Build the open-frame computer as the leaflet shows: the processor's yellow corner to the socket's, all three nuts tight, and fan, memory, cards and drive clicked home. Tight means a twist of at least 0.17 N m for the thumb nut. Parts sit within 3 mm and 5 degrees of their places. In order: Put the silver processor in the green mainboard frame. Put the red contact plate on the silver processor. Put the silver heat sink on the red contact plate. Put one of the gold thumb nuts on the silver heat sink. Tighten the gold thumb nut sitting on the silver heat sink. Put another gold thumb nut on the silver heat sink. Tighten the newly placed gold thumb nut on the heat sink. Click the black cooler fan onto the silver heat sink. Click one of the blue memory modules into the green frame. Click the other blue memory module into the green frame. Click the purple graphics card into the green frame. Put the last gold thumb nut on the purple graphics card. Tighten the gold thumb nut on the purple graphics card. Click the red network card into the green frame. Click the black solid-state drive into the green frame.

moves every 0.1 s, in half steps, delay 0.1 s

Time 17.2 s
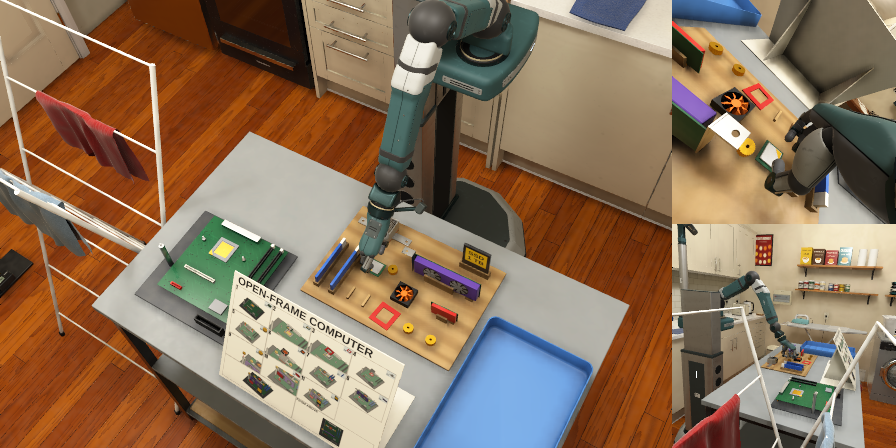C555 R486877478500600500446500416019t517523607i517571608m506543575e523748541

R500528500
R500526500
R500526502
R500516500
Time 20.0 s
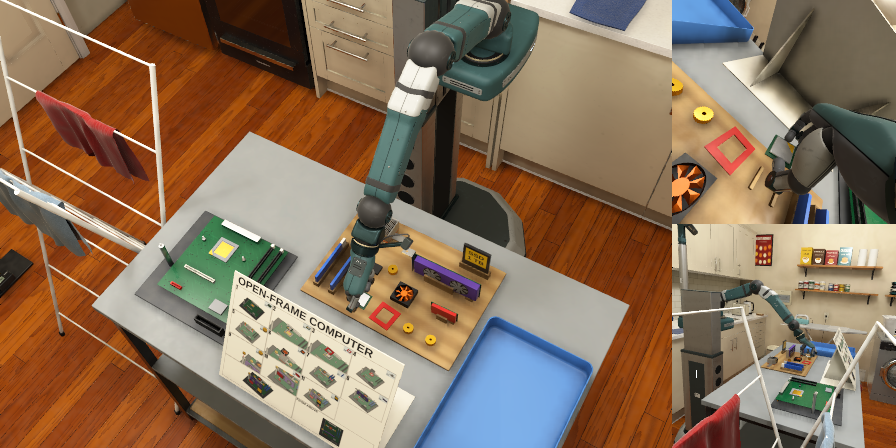C555 R476867445500600501451501413018t517524607i517571608m506545564e522763533

R495490470500498500500
hold
R500498498498500500500
hold
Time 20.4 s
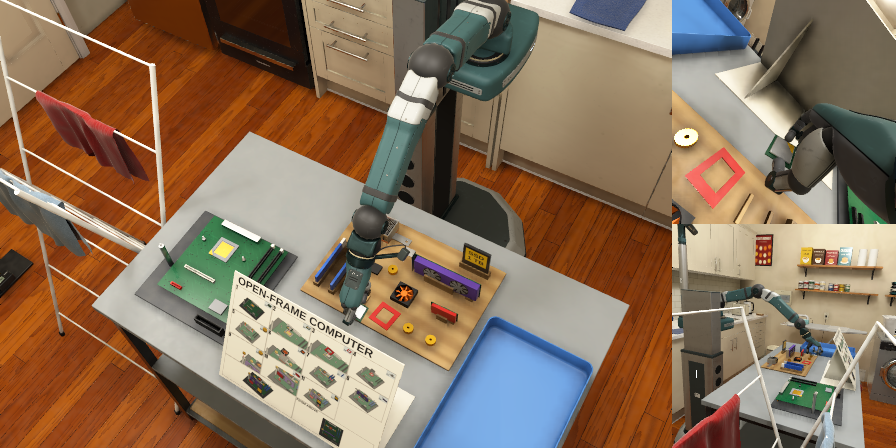C555 R475866440500600501452501413018t517524607i517571608m506545564e522766532

hold
hold
B495500500
B486500500
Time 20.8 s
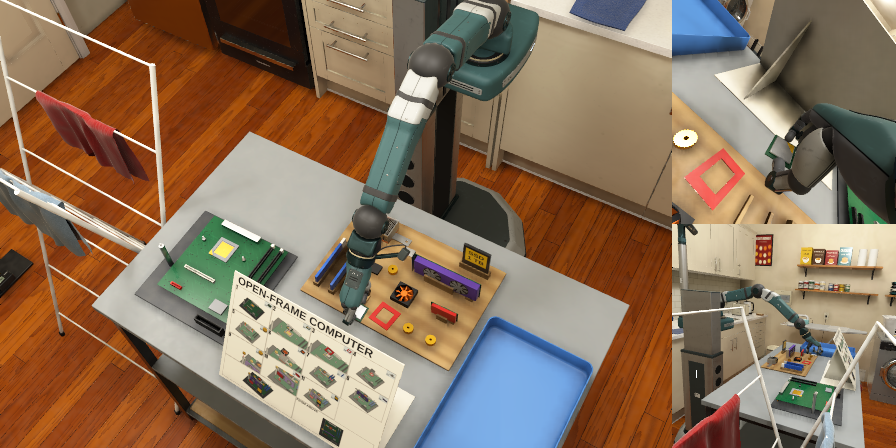C555 R474866440500600500451500413018t517524607i517571608m506545564e522766532

R498500502 B474500500
B464500500
B455500500
B447500500
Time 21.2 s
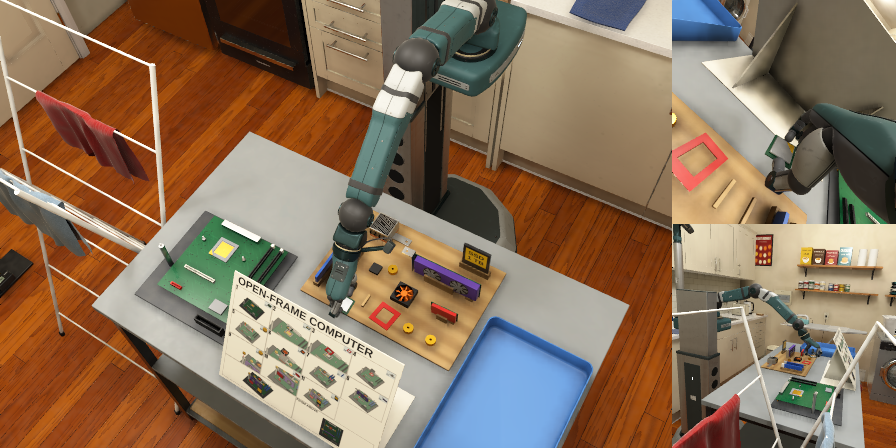C555 R461866449500600500451500413018t517524607i517571608m506545564e511766539

B440500500
B434500500
B431500500
B428500500
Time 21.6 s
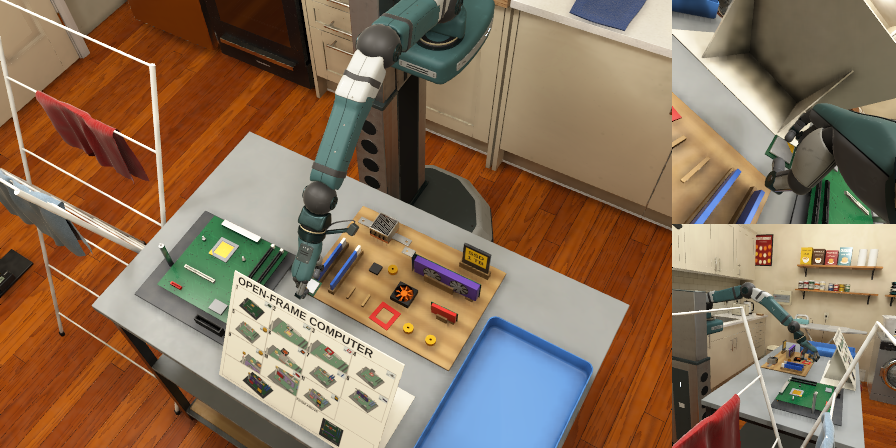C555 R441866462500600500451500413018t517524607i517571608m506545564e489766554

B428500500
B428500500
B431500500
B436500500
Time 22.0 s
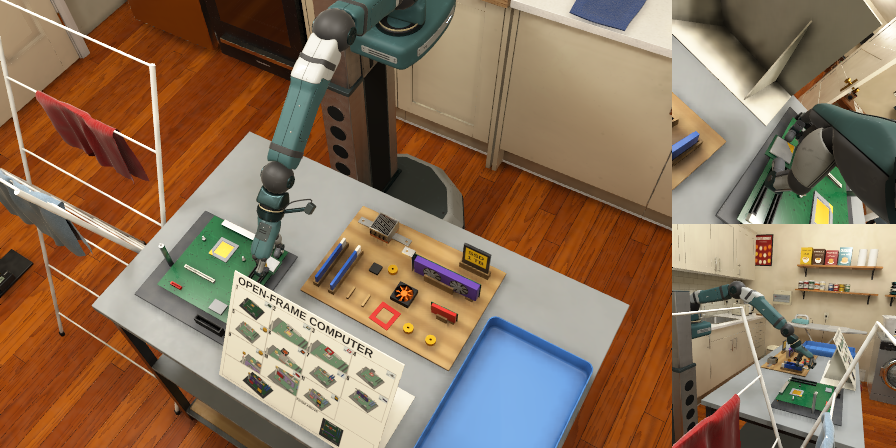C555 R416866478500600500451500413018t517524607i517571608m506545564e464766570

B442500500
B448500500
B456500500
B466500500
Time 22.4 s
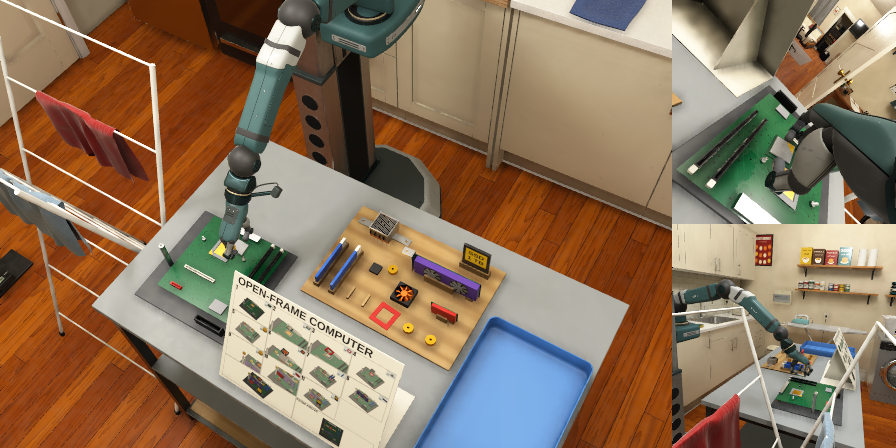C555 R397866491500600500451500413018t517524607i517571608m506545564e446766582

B477500500
B487500500
hold
hold
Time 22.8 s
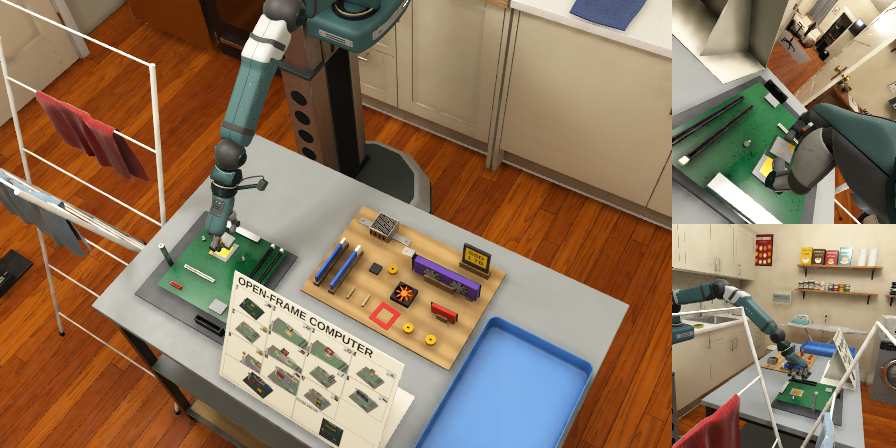C555 R393866493500600500451500413018t517524607i517571608m506545564e441766585

hold
R488526506498502502500
R474550513494504504500
R470560515494506504500
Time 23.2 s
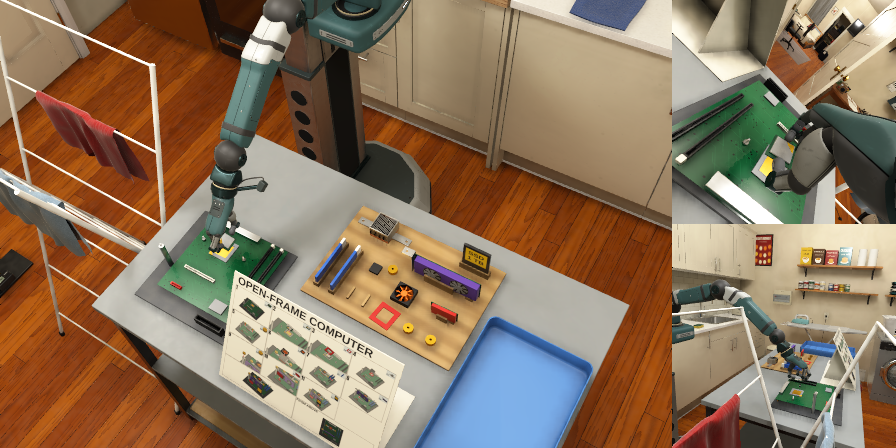C555 R391871494499600499450498413018t517524607i517571608m506545564e439769585

R476548511494504504500
R486530508
hold
hold
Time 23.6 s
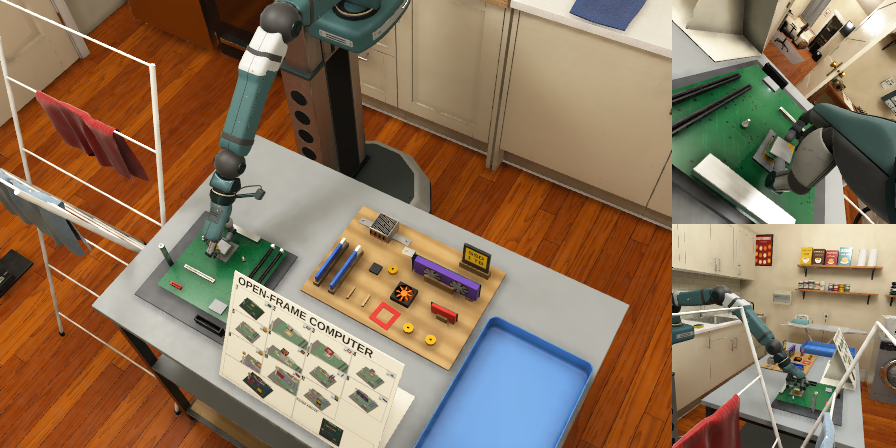C555 R387877496497600496449495414018t517524607i517571608m506545564e437773585

hold
R500502500496500502500
R500504500494500504500
R500508502t500509498i502490496m500501499
R500510500498500502500
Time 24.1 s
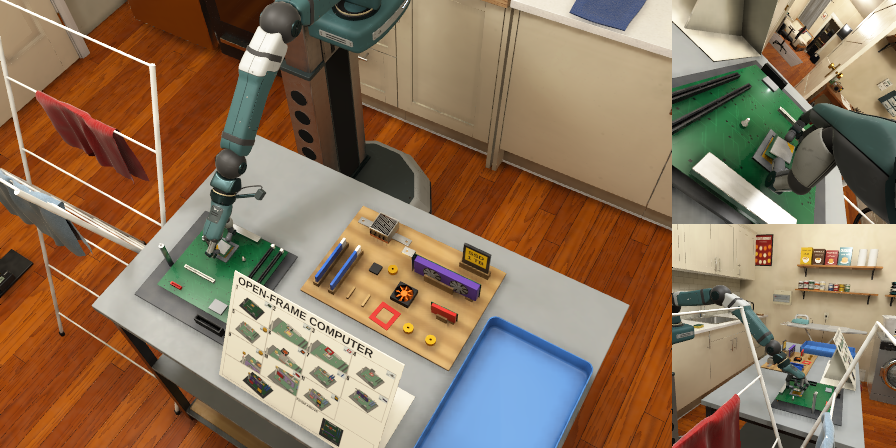C555 R387878496495600494449492414018t517524607i517571608m506545564e437773585

R500514500
R500514500
hold
hold
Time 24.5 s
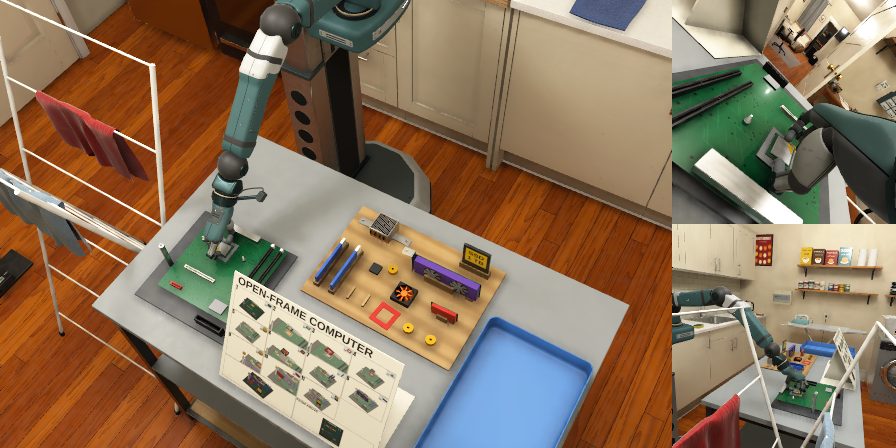C555 R387880496495600493449491414019t517524607i518570608m506546563e437775585

R500506500502502498500
R500506500504502496500
hold
R500504500504500498500
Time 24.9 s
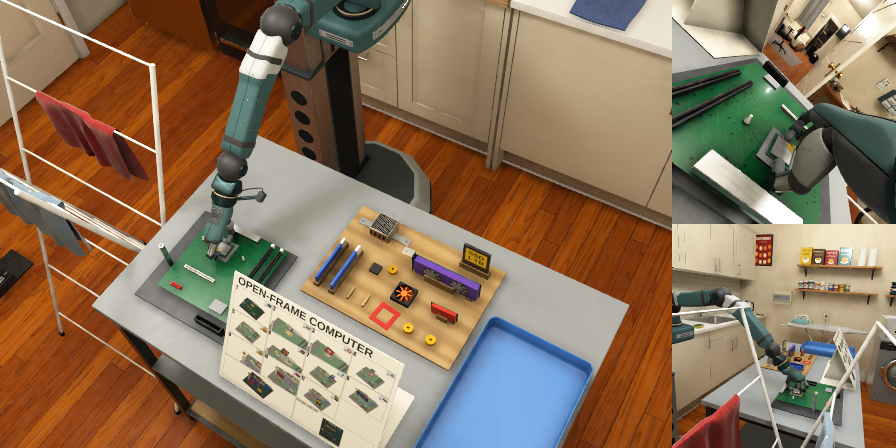C555 R387880496497600495448494415019t516524607i518570608m506546563e437775585

R500504500506500496500
R500502500506500496500
R500502500504500496500
R500502502504500496500t501507497i500493497
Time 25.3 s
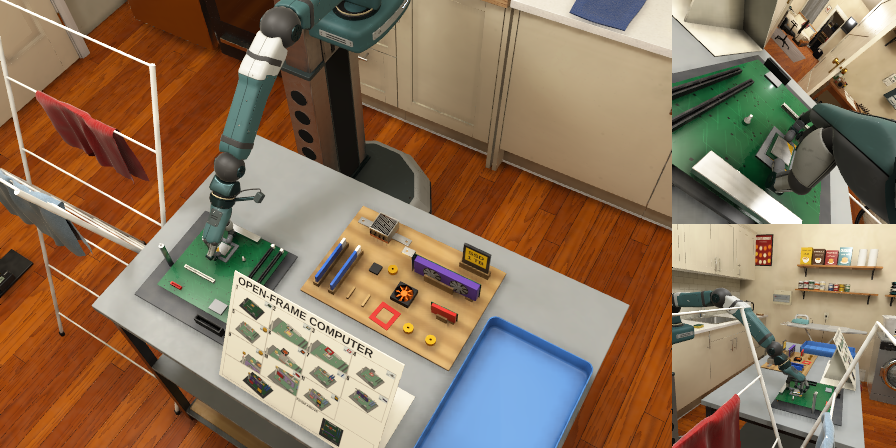C555 R387880496499600498448498415019t516524608i518570607m506546563e437777584

Rt500503499i500498499
Rt500499500i500501500
R500500500500500500500t499497500i500503500
hold
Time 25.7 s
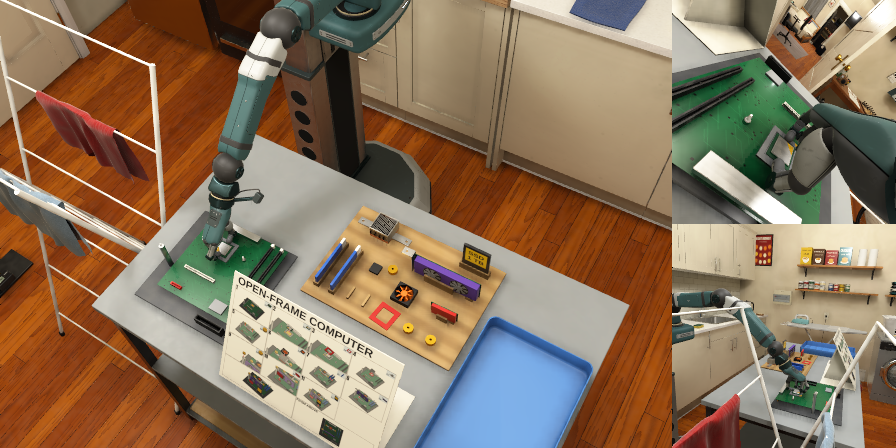C555 R387880496500600500447500415019t517523607i517570607m506546563e437777584

Ri500502500
R500498500
R500488500
R500474500t500499500
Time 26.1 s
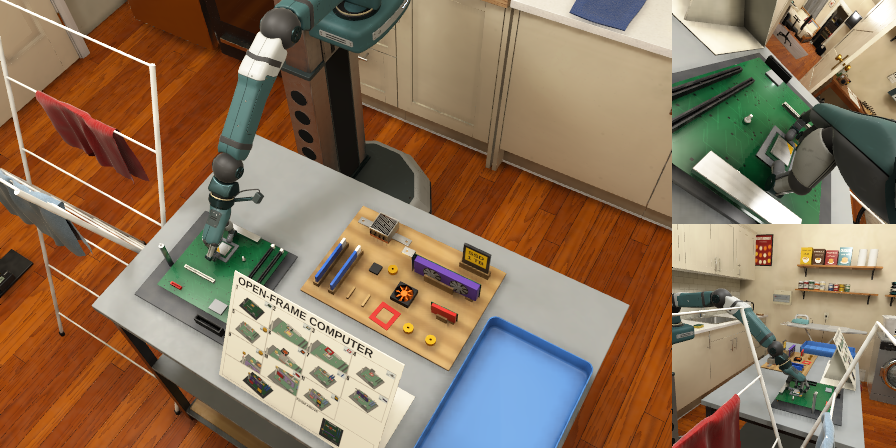C555 R387880496500600500447500415023t516521607i517573607m506546563e437777584

R500468500m500499503
R500470500m500499506
R500484500t501500499
R500492500m500500506
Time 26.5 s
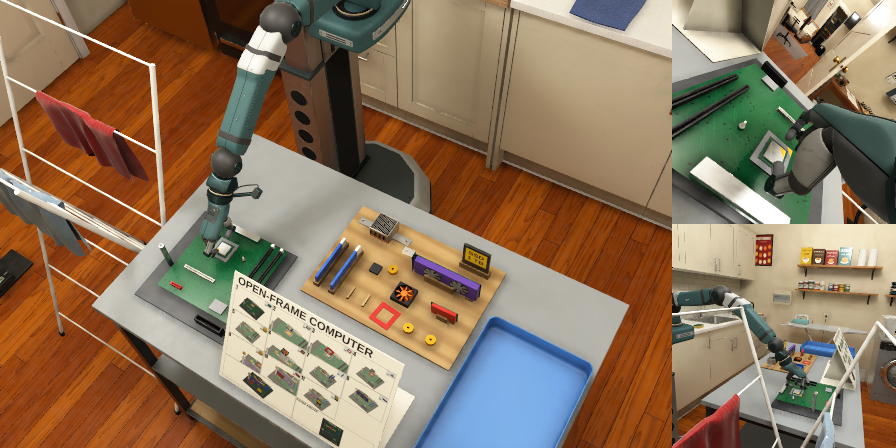C555 R387875496500600500447500415023t516520607i517573607m506544567e437773585

Ri499500500m500499505
Rm500499505
R498498502
R488486518500502500500
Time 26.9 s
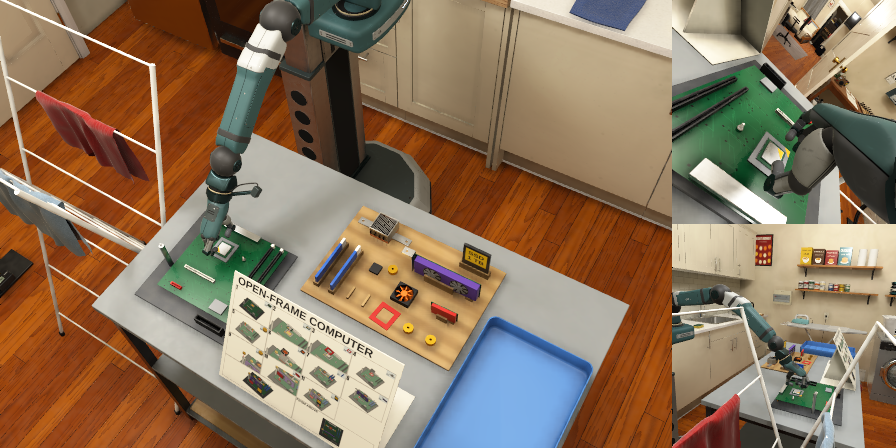C555 R387874496500600500447500415022t517521606i517573607m506543574e437772585

R479474535500506500500
R473462551500508500500
R469460555500508500500
R473464549500508500500
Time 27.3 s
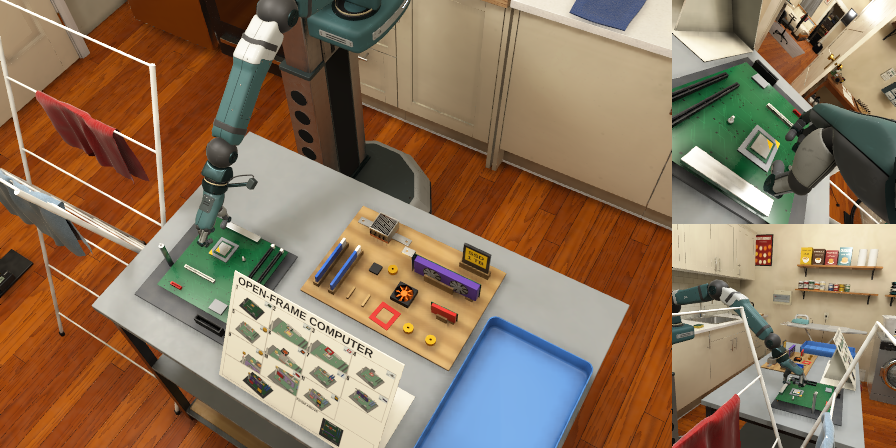C555 R383868503500600499444499417022t517521606i517573607m506543574e436763590

R479474539500506500500
R489484522
hold
hold
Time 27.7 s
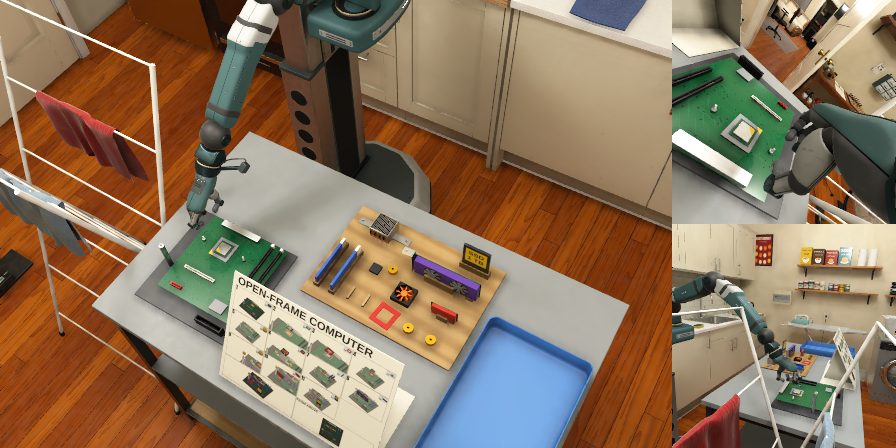C555 R380864510500600499441499419022t517521606i517573607m506543574e435758593

hold
B501500500
B506500500
R500500500 B515500500
